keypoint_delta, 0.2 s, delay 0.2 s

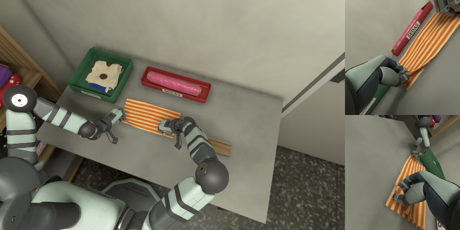R -42 942 331, -1 100 0, -91 -1 42, 18, tips 13 24 105, 17 56 105, 3 55 105, -11 55 102. L -255 932 403, 14 96 25, -45 29 -84, 0, tips 12 -38 103, 19 -45 105, 4 -45 105, -11 -41 102. Base. Camera 957, -1 91 41, 100 1 0

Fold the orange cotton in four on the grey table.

R505500498508500498490499506t500494500i500505500m500506500r500506500 L500500500t503488495i498508497m500503499r500500500 B500500500
